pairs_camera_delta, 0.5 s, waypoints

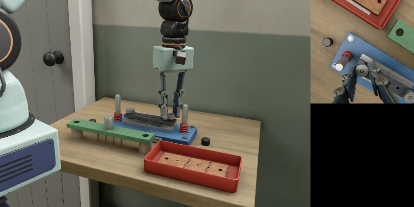R 43 20 805, -3 95 32, -91 11 -41, 27. Base. Camera 355, 3 -95 -31

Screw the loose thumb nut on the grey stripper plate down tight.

position x=+1 y=+0 z=+0 rotation rx=-0.7 ry=+15.3 rz=+4.5 grip=-26 | base forward=+0 left=+0 turn_left=+0.0
